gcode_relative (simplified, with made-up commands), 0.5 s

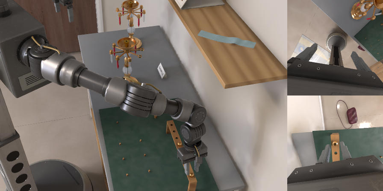R 387 -749 127, -6 -17 -98, -95 30 0, 33. L 367 120 465, 0 0 -100, 0 -100 0, 110. Base. Camera -323 -1255 1312, 49 56 -68, 76 -65 1

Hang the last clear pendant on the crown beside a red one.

T1 G91 G1 X-1.0 Y-2.5 Z-17.3
